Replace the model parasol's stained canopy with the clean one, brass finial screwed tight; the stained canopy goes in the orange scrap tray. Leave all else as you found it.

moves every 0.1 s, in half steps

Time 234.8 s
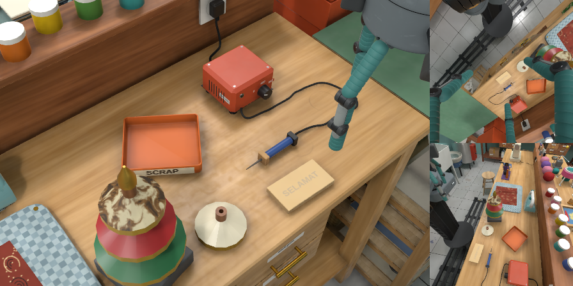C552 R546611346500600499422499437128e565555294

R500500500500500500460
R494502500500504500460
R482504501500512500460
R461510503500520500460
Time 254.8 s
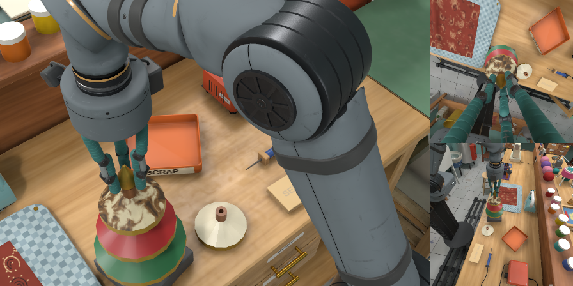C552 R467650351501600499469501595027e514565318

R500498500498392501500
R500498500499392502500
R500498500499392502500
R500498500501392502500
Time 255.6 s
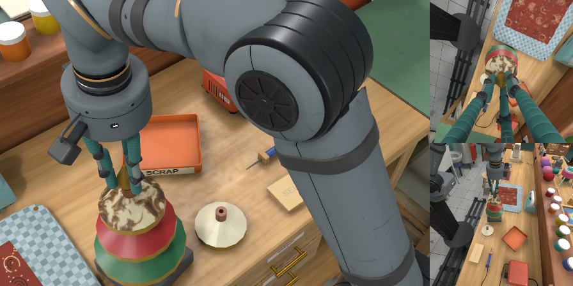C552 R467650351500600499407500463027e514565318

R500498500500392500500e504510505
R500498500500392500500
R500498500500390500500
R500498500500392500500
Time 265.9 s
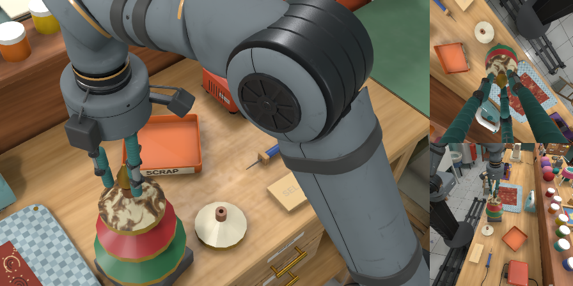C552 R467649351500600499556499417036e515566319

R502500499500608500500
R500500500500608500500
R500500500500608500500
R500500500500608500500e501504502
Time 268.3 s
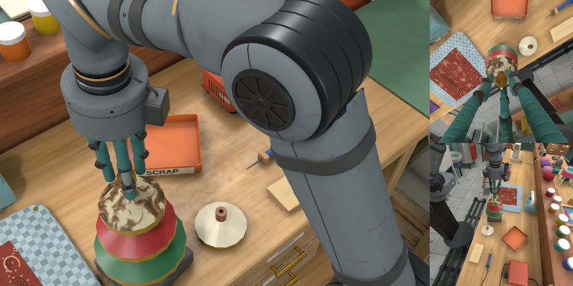C552 R467650351500600499568501574036e514564318

R500500500500500500483
hold
R500500500
hold
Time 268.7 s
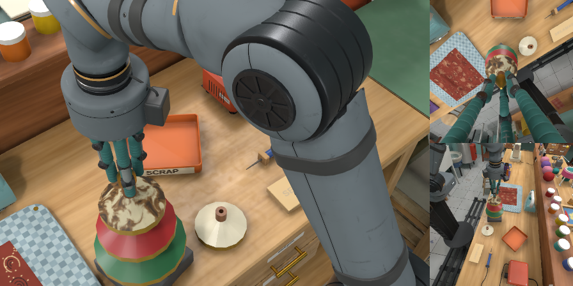C552 R467650351500600499568501573027e514564318

hold
hold
hold
R500500500500500500490
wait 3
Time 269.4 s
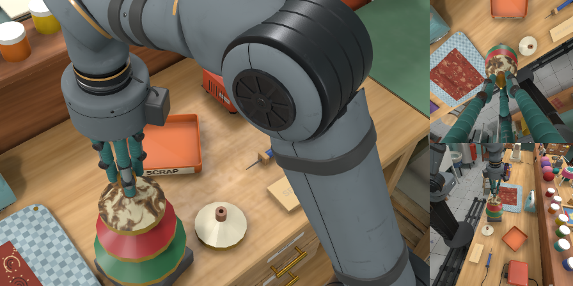C552 R467650351500600499568501573026e514564318

hold
hold
hold
R500500500500454500500
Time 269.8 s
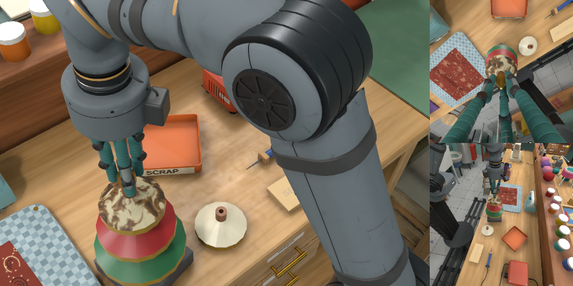C552 R467650351500600499565501576026e514564318

R500500500500406500500
R500500500500390500500
R500500500500390500500
R500500500500390500500
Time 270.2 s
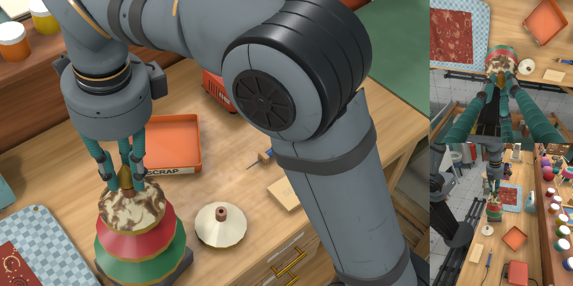C552 R467650351501600499489501599026e514564318

R500500500498390501500
R500500500498388501500
R500500500500388500500
R500500500500390500500
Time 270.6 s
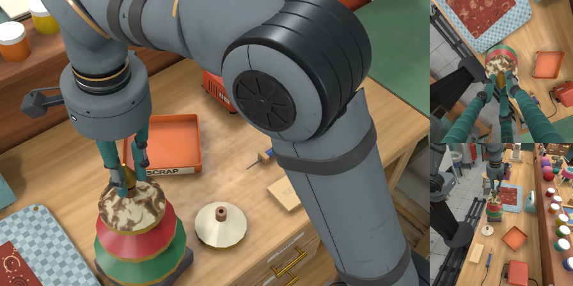C552 R467649351501600499419501558026e514565318

R500498500498390501500
R500498500498388501500e506506505
R500498500499388502500
R500498500499390502500
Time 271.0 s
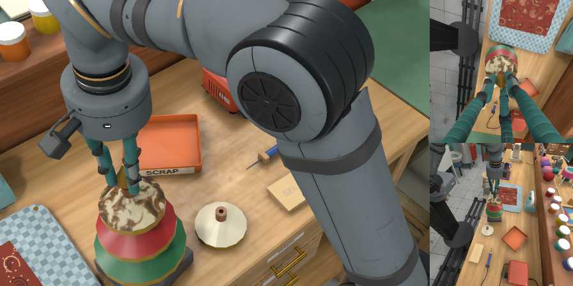C552 R467649351500600499402500479026e515565318

R500498500500390500500
R500498500500390500500
R501498502500388500500
R501498502500388500500
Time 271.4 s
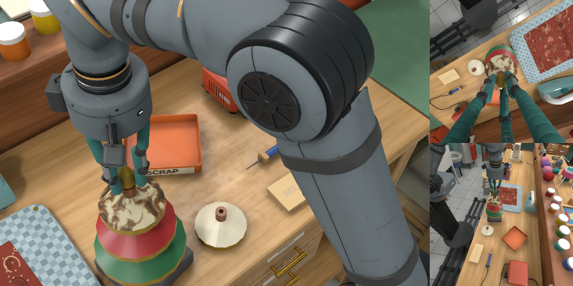C552 R467649351500600499450499414026e515565319

R501498502500390500500
R501498502500390500500
R501498502500388500500
R501498502500388500500
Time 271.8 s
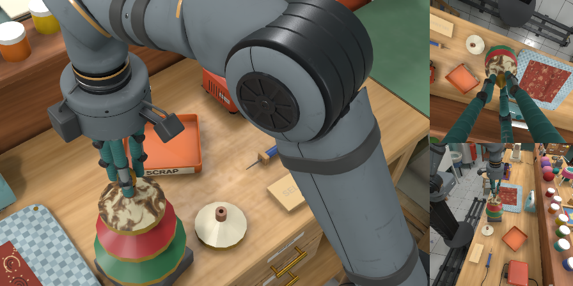C552 R467649351501600499530498405026e514565319

R501498502501390502500
R501498502501390502500e505506503
R501498502500388500500
R500500500500388500500
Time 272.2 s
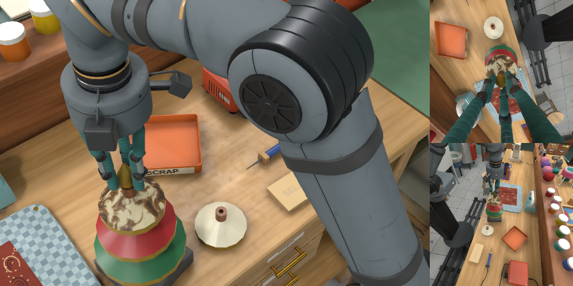C552 R467649351501600498591499458026e515566319

R500500500501398502500
R500496500501436502500
R500494500500476500500
hold
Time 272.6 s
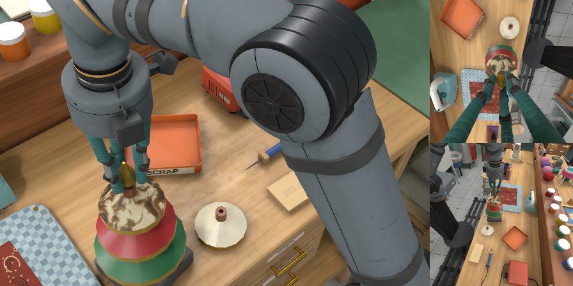C552 R467649351500600498600500496026e515566319

hold
R500488500
R500476500
R503468503500502500500
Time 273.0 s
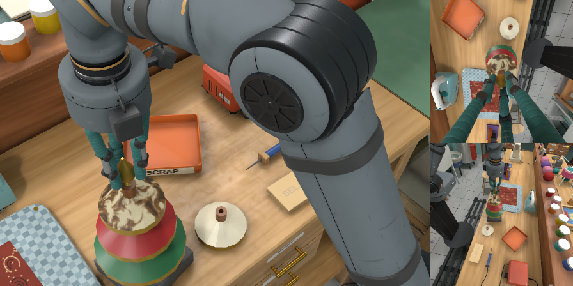C552 R467645351500600498600500496026e515566319

R509468508500506500500
R522476527500508500500
R539490549500512500500
R553510566500516500500
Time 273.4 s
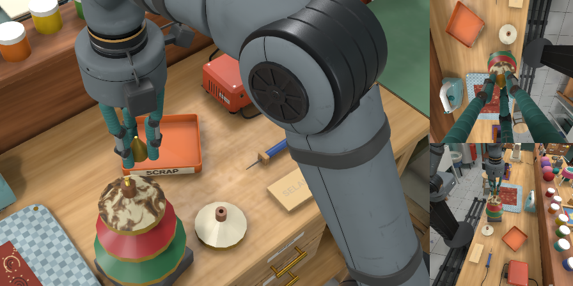C552 R473641358500600498599500489026e517565320

R560526576500518500500
R562538578500518500500
R559546574502518499500
R556554569502520499500
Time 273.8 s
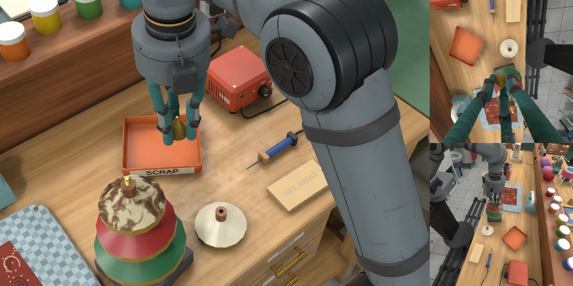C552 R486651375500600498597499475026e522569329

R553562566502522499500
R549570561502522499500e519536544
R544576556502522499500
R540580551502522499500
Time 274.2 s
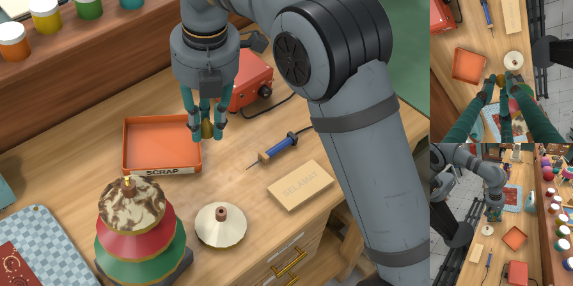C552 R496666388501600498591498459026e525576339

R534586544502524501500
R528592538502524501500
R524594533502522499500
R521598527502520499500
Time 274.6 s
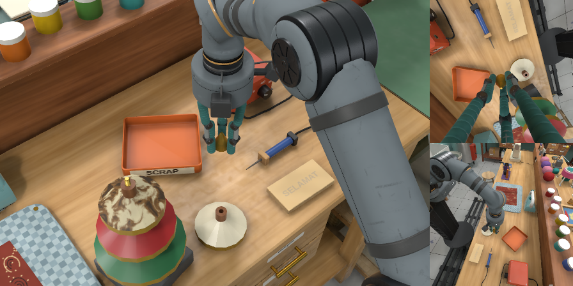C552 R502687396501600498583498444026e527586349

R514600521502520501500
R508600514502520501500
R507596508502518501500e499562525
R501584504502516501500
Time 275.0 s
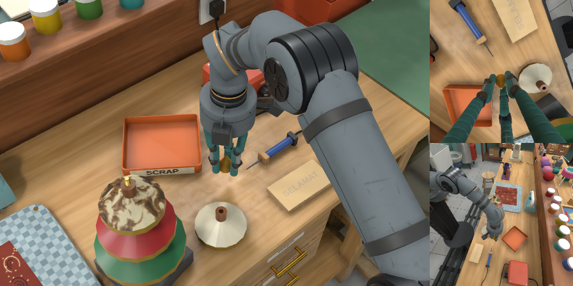C552 R505708398501600498574498433026e526599356

R498568501502514501500
R498546499502512499500
R498530499500508500500
R498520499
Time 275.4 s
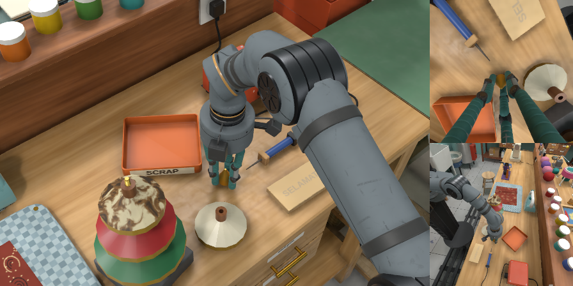C552 R504718398501600498569498427026e525607358

R500512500
R500506500
hold
hold
R500506500500500500511
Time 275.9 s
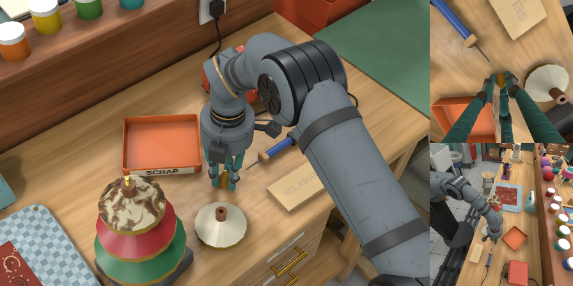C552 R504718398500600499569499427026e525608358

hold
hold
hold
hold
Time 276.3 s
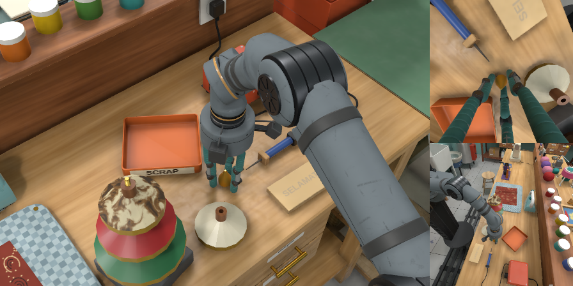C552 R504719398500600499569499427037e525608358

hold
R500496500
R500482500
R500460500
